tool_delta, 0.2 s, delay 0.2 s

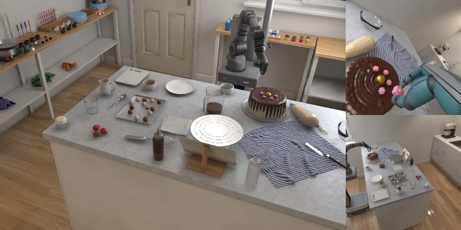R 541 915 1786, 0 100 0, 17 0 -99, 11, tips 13 22 104, 13 54 105, 6 37 54. Base. Camera 1162, 1 57 82, 100 -1 0

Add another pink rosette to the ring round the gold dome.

R500500500500500500489t500507499i501493498m500499501 B505516494
